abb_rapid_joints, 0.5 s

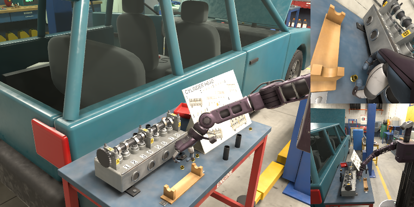R joints 54 29 -86 62 91 -30 -37, 543 -85 831, 1 0 -100, 55 84 1, 15, tips 14 20 91, 14 58 92, 5 37 63, -8 33 55, -18 33 50. Torso joints 789. Base. Camera -20 786 1559, 58 -70 -41, -77 -64 2
MoveAbsJ [53.6,29.4,-85.6,62.2,90.7,-30.0,-36.8], vmax, fine, tool0;
g_MoveTo 14.6;
Set_thumb [13.9,20.1,90.9];
Set_index [14.4,57.8,91.8];
Set_middle [5.0,36.8,62.5];
Set_ring [-8.2,33.5,55.5];
Set_little [-17.8,32.8,50.0];
Set_torso [789.4];
Set_base [0.0,0.0,0.0];

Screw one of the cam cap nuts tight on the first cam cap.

MoveAbsJ [49.8,24.2,-81.5,51.0,96.2,-30.5,-48.2], vmax, fine, tool0;
g_MoveTo 14.7;
Set_thumb [14.0,20.1,90.9];
Set_index [14.3,57.4,91.6];
Set_middle [5.0,36.4,62.4];
Set_ring [-8.6,33.5,55.6];
Set_little [-18.1,32.8,49.7];
Set_base [0.1,0.1,0.0];
